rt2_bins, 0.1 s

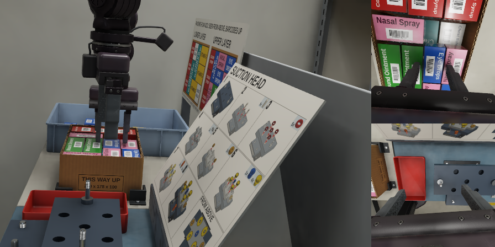R 408 -349 220, 0 0 -100, 0 -100 0, 110. L 460 -24 109, 1 0 -100, 99 -12 1, 52. Base. Camera 312 -1156 409, 27 94 -22, 96 -26 9

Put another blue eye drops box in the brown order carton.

0 128 128 128 128 128 128 0 127 130 132 128 128 128 131 128 128 128
